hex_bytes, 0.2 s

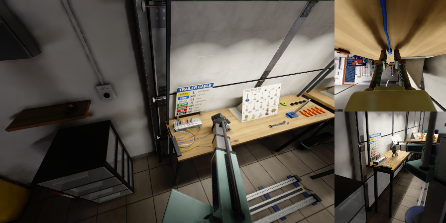R 532 784 585, 69 71 15, -22 0 98, 19. Base. Camera 807, 0 71 71, 100 0 0

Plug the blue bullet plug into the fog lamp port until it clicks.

80680180A800800800CCD800800800
